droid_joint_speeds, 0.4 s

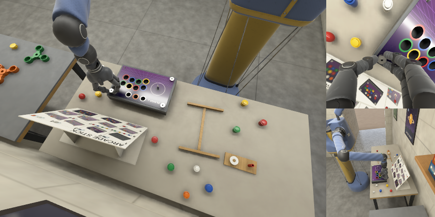R joints 90 66 -109 90 -71 0 -14, 716 -609 84, -1 0 -100, -62 78 1, 13, tips 0 -18 176, 15 17 177, -15 18 178. Torso joints 813. Base. Camera 971 -183 765, -36 -17 -92, -40 92 -1

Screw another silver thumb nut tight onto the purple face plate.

[-0.09, 0.04, 0.14, 0.03, -0.05, -0.06, 1.80, 1.00, 0.000, 0.000, 0.000, 0.000, 0.000, 0.000, 0.000, 0.000, 0.000, -0.009, 0.000, 0.000, 0.000]
